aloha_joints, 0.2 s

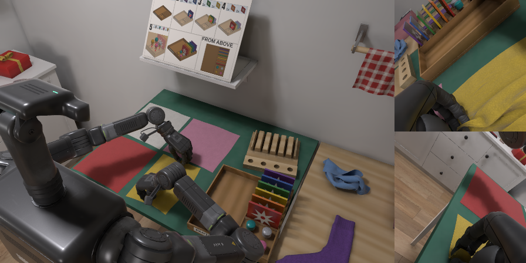R joints 48 26 -68 114 61 -64 -15, 322 49 16, 0 6 -100, 1 100 6, 0, tips 16 43 122, 21 56 125, 4 56 125, -13 53 122, -28 55 109. L joints 60 21 -56 68 86 -72 -58, 535 45 17, 0 -4 -100, 1 100 -4, 0, tips 16 -43 122, 21 -58 125, 4 -58 124, -12 -53 122, -28 -56 109. Torso joints 262. Base. Camera -153 -475 956, 63 40 -67, 51 -86 -3
[1.047, 0.358, -0.976, 1.181, 1.504, -1.263, -1.021, 0.00, 0.016, -0.043, 0.122, 0.021, -0.058, 0.125, 0.004, -0.058, 0.124, -0.012, -0.053, 0.122, -0.028, -0.056, 0.109, 0.834, 0.454, -1.192, 1.994, 1.073, -1.122, -0.265, 0.00, 0.016, 0.043, 0.122, 0.021, 0.056, 0.125, 0.004, 0.056, 0.125, -0.013, 0.053, 0.122, -0.028, 0.055, 0.109, 0.262, 0.000, 0.000, 0.000]

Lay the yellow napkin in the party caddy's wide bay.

[1.065, 0.369, -1.001, 1.189, 1.525, -1.253, -1.011, 0.00, 0.017, -0.056, 0.116, 0.021, -0.048, 0.121, 0.004, -0.055, 0.123, -0.012, -0.053, 0.122, -0.028, -0.056, 0.109, 0.842, 0.453, -1.187, 2.001, 1.079, -1.131, -0.257, 0.00, 0.018, 0.057, 0.116, 0.020, 0.047, 0.121, 0.004, 0.053, 0.123, -0.013, 0.053, 0.122, -0.027, 0.055, 0.109, 0.262, 0.000, 0.000, 0.000]
